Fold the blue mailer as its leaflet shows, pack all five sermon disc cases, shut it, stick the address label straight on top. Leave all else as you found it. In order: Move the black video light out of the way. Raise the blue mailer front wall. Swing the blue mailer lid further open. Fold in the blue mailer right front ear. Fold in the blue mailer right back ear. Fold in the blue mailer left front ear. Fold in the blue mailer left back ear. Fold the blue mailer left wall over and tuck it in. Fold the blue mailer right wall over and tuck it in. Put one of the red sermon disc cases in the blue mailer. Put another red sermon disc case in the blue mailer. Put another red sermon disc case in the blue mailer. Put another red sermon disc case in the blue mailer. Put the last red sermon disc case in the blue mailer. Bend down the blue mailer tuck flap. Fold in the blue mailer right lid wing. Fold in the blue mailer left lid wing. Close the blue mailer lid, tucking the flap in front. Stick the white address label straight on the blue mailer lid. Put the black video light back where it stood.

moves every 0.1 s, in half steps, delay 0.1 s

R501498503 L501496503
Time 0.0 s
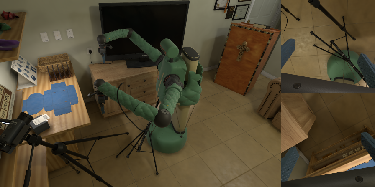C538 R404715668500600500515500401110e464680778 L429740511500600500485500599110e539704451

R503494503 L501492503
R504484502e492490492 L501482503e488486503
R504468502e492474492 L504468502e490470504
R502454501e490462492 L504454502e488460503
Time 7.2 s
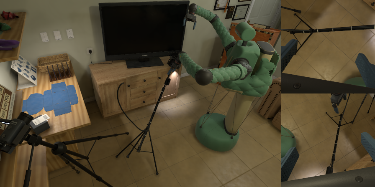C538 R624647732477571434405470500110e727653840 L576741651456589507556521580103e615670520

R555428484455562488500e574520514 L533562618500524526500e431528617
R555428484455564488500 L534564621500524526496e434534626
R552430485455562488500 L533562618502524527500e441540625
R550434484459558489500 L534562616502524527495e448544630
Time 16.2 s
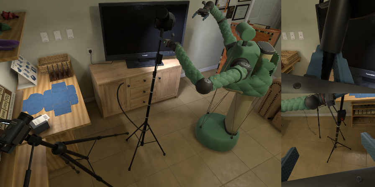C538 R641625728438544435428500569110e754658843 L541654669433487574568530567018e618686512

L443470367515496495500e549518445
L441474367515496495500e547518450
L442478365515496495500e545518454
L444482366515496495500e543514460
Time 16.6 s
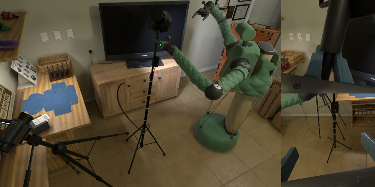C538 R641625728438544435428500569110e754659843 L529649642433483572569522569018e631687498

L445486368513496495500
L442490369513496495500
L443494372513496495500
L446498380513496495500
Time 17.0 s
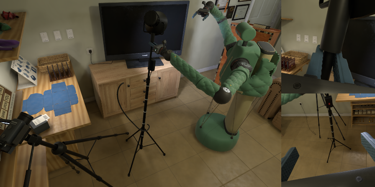C538 R641625728438544435428500569110e754659843 L517646614432479571569514571018e642687489

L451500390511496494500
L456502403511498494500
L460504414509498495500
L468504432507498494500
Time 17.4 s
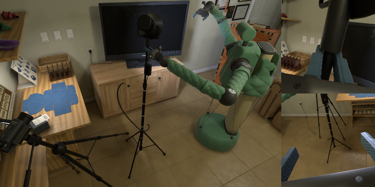C538 R641625727438544435428500569110e754658843 L507646590431476568569507572018e648686484

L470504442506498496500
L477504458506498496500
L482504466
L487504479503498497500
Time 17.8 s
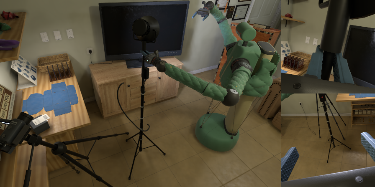C538 R641625727438544435428500569110e754658843 L501647576431474567569503572018e650685483

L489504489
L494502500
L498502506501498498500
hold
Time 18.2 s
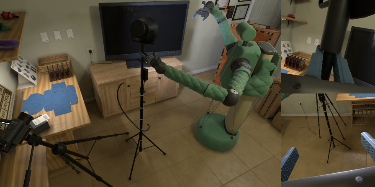C538 R641625727438544435428500569110e754659843 L499647571430474567569501572018e650685483

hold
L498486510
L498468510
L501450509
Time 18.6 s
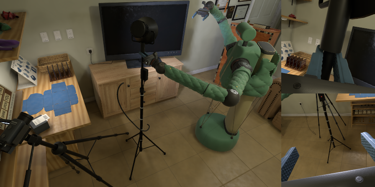C538 R641625727438544435428500569110e754659843 L499647571430474566568501573018e650685483

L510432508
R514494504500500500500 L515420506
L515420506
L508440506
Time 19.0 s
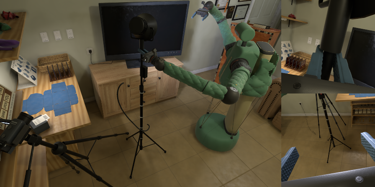C538 R640625727438544435428500569110e754659843 L498640572429475566568500573018e651679483

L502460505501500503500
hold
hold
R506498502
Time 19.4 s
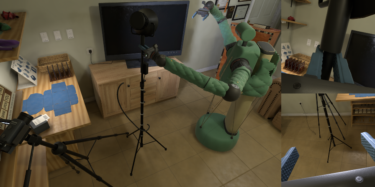C538 R641625727438544435428500569110e754658843 L499634572430474566569500573018e650676484

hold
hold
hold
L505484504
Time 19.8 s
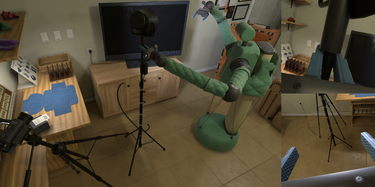C538 R641625727438544435428500569110e754659843 L499634572430474566568501573018e650676484

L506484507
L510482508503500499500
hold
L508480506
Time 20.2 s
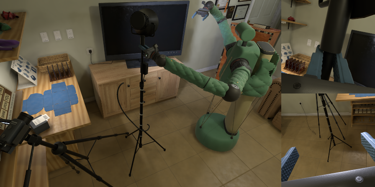C538 R640625727438544435428500569110e754659843 L499634573429475566568500573018e651676484

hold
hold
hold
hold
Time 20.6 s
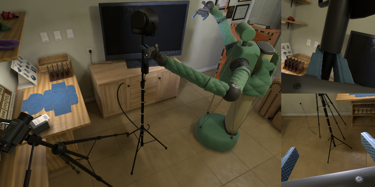C538 R641625727438544435428500569110e754659843 L500633573429474566568499573018e651676484

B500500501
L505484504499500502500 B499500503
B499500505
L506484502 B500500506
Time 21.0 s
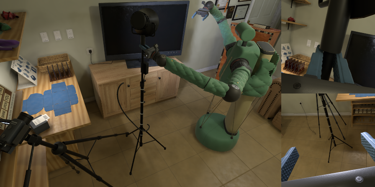C538 R640625727438544435428500569110e754659843 L500633572429474566568500573018e651676483

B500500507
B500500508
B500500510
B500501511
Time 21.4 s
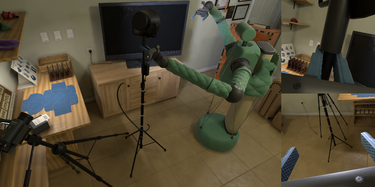C538 R639625725440544434426500567110e750659843 L502634567428474565567500574018e655676481

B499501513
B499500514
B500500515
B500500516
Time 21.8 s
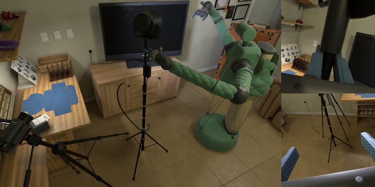C538 R637625720442544432424500565110e743659843 L505633557426474562564499577018e662676478

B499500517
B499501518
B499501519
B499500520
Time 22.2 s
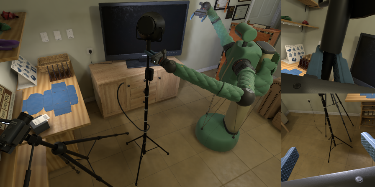C538 R633625714445544429421500561110e734659842 L510633546423474558560500580018e670676473

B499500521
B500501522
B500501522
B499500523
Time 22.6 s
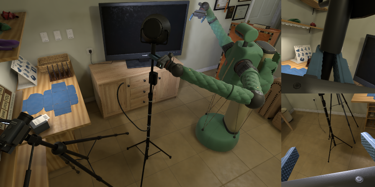C538 R630625706450544426417500556110e722659840 L517633530419474553555500583018e681676468

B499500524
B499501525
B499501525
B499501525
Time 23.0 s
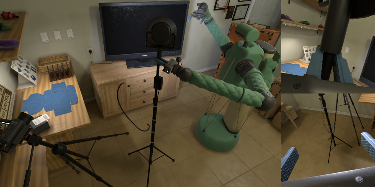C538 R627625698455544422413500550110e710659837 L527633514416474548549500587018e695676463

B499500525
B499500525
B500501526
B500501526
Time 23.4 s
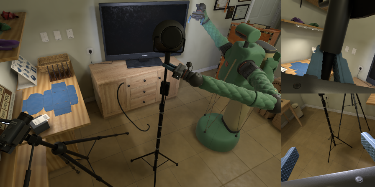C538 R624625688461544419410500544110e697659833 L537634497413475541543500590018e709676459

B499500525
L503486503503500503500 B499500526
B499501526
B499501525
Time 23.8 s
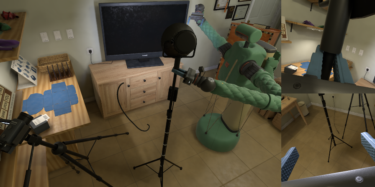C538 R622625677467544417407500537110e683659828 L550634481410474534536500593018e724676456

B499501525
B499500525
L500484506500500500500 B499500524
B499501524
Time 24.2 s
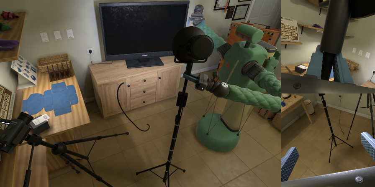C538 R621625667473544414405500530110e671659822 L564634466408473528529500596018e738677454

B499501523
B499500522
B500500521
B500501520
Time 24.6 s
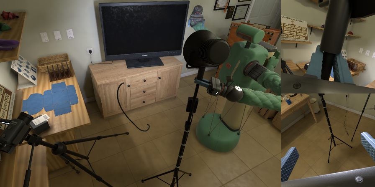C538 R620625658479544413403500523110e660659816 L577634453406475521522500597018e752675453

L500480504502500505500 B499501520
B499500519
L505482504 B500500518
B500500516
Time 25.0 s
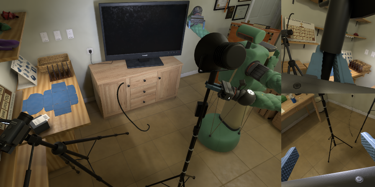C538 R620625650484544412402500518110e650659809 L588633443405474516517500599018e764676453

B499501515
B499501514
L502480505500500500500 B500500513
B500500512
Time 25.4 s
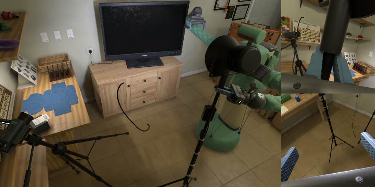C538 R621625644488544411401500513110e644659804 L598634436404474512512500599018e773677453

B499500510
B499500509
B500500508
L502478505501500507500 B500500506
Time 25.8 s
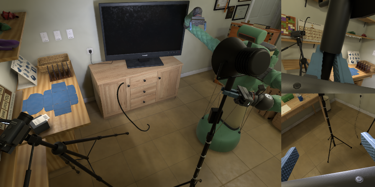C538 R621625640491544411401500510110e639659801 L605634431403476509509500600018e779675454

B500500504
B500500503
L502482505 B500500502
L502484505
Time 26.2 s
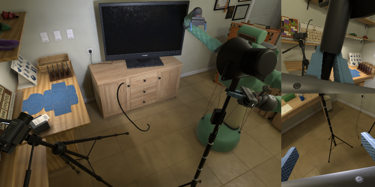C538 R621625637492544411400500509110e637659799 L608633429404473507507500600018e782677454

hold
hold
L500500504501500503500
R502498505 L500516504
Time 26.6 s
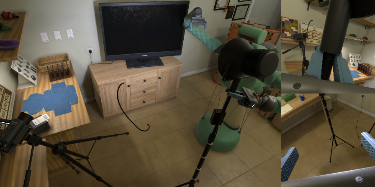C538 R621625637492544411400500508110e637659799 L609634428404473507507500600018e782677454

L501524503
L501520503
L502516505
L501512507
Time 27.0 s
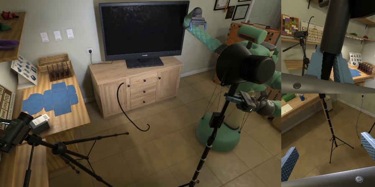C538 R621625637492544411400500508110e637659799 L608641428404473507507499600018e782683453

L501504507
L501498507
L501496507
L502494505
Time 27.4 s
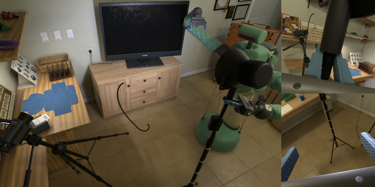C538 R621625637492544411400500508110e637659799 L608647428404472507507500600018e783687453

L500496504
L499496502502500501500
hold
hold
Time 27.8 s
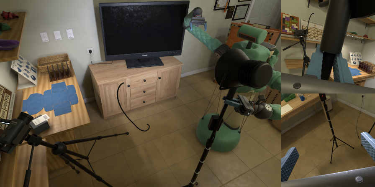C538 R621625638492544411400500508110e637659799 L609646429404472507507500600018e783687453

L496496505
L489496506
L478496506
L470496505
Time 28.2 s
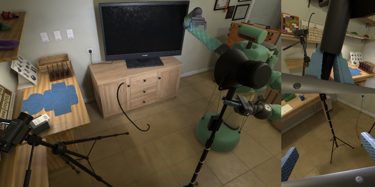C538 R621625637492544411400500508110e637659799 L607647428404473507507500600018e781687453

L466494503
L468494504
L476490505
R499502502 L486498503500500504537
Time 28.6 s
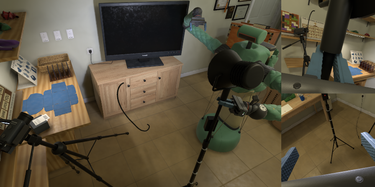C538 R621625637492544411400500508110e637659799 L600648428404474507507500600018e776685452

R475530487508498501500
R447562471517496501500 L504498500500500504540
R428580461520494500500 L518506499501500503540
R424584459520494500500e460480455 L538516497502500501540
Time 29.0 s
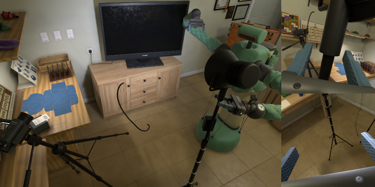C538 R616631635493549413400499507110e634657796 L599647429404473507507500600062e773686452

R429578463520496500500e463476454 L571526495500500500523
R434576466522496500500e458476450 L595534501500500500508
R434576466522496500500e454478444 L589550526500498496500
R434576466519496501500e454480439 L559564562501496487500
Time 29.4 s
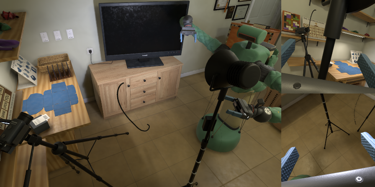C538 R600650626497562421400499503110e626654787 L612653428404473506507499600110e787691453

R426580465520496500500e453480437 L514572595503494482500
R423582466522496500500e451480432 L482570616505492478500
R426580465522496500500e452480428 L463570623504490476500
R430578464519496501500e453486426 L466566622504490476500
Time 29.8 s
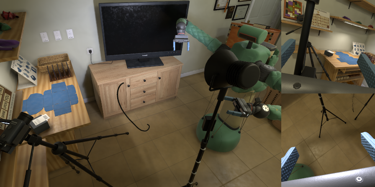C538 R585666618500573431400499499110e617650776 L617668445401484501502497600110e796695454

R434576466519494501500e453488422 L470568624504490476500
R432576465521494502500 L471566627504490476500
R430576464521496502500 L470566624504492476500
R430578466522496500500 L469568626505492474500e417494491
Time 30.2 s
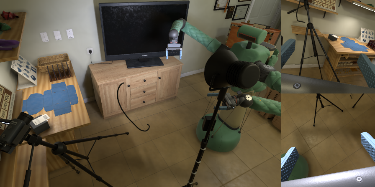C538 R570683610503582443400499494110e608647762 L610682469400501493493494600110e789696453

R430578466520496500500 L467568625505490474500e406496491
R428576465519496501500 L468566628504490476500e394494494
R430576466519496501500e458508400 L470566624506490476500
R430574464521494502500e458508393 L471564625506490476500
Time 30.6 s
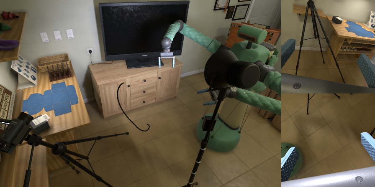C538 R555701602505589456400501491110e600648745 L603697495403520487485493599110e772695452

R430574464521494502500e459514392 L471566625504490476500
R432576467519496501500e461526390 L470568622504490476500
R430576466519496501500e464530385 L471564625505490474500
R430574466519496501500 L472564623504490476500
